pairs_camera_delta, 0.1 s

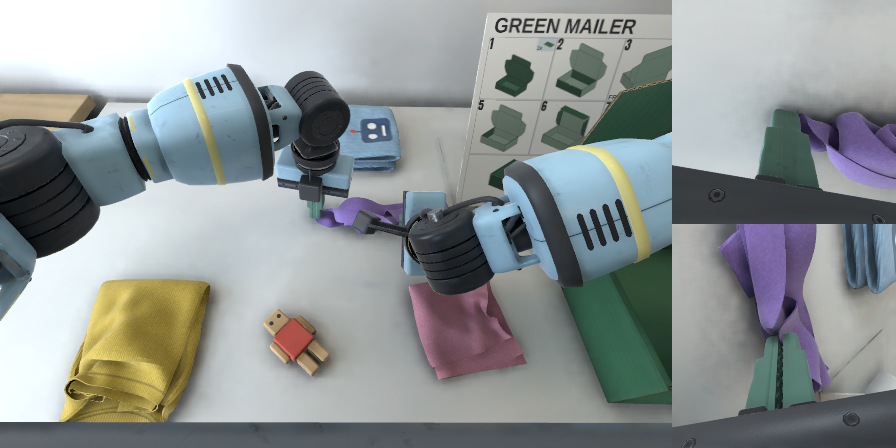R 117 -4 550, -1 -15 99, 0 -99 -15, 2. L -36 -24 587, -5 58 81, 98 17 -7, 0. Base. Head 0 54. Camera 1257, 0 -58 -81

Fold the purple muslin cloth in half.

R: position x=+0 y=+0 z=+0 grip=+3 | L: position x=-6 y=+2 z=+2 rotation rx=-0.1 ry=-0.2 rz=+0.1 | base forward=+0 left=+0 turn_left=+0.0
